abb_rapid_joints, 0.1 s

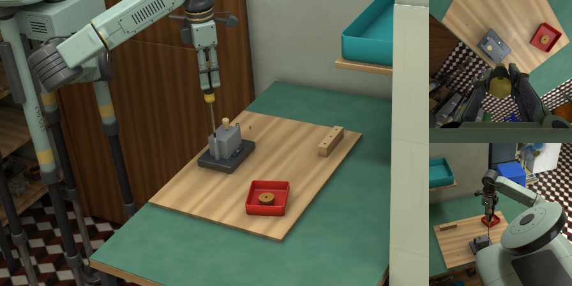R joints 64 111 -61 105 -60 110 7, 628 -40 265, 0 0 -100, 70 -71 0, 31. Torso joints 610. Base. Camera 1503 -1283 1008, -49 70 -52, 85 52 -11
MoveAbsJ [64.2,111.2,-61.4,105.3,-60.4,109.5,6.9], vmax, fine, tool0;
g_MoveTo 30.9;
Set_torso [609.8];
Set_base [0.0,0.0,0.0];

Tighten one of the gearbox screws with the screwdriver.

MoveAbsJ [63.8,110.3,-60.7,105.4,-60.9,110.4,-23.2], vmax, fine, tool0;
g_MoveTo 0.0;
Set_base [0.0,-0.2,0.0];
